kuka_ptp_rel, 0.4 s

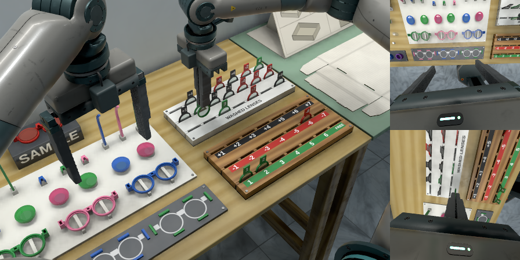R joints 94 22 -86 89 -87 95 -16, 644 -73 100, 1 0 -100, -99 11 -1, 2. L joints 115 48 -87 111 114 -103 67, 511 248 263, 0 0 -100, 0 -100 0, 128. Torso joints 604. Base. Camera 49 437 771, 56 -45 -70, -66 -75 -5

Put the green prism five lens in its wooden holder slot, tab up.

R: PTP_REL {A1 -0.28, A2 10.64, A3 0.54, A4 17.75, A5 1.33, A6 -0.34, A7 7.16}
R: GRIP(0.0)
L: PTP_REL {A1 -0.05, A2 0.03, A3 -0.02, A4 -0.05, A5 -0.04, A6 0.01, A7 -0.09}
